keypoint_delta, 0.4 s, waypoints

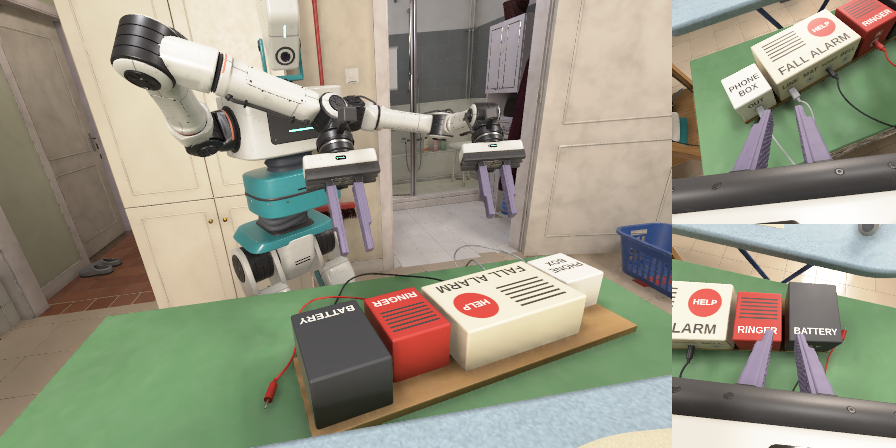R 13 229 485, 11 78 -61, -98 0 -18, 30. L 333 257 657, -9 72 -69, -99 0 13, 32. Base. Camera 410, -3 36 93, 100 9 0

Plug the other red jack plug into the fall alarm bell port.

R438480451485500493483500503 L500501500500500501500500501 B499500500
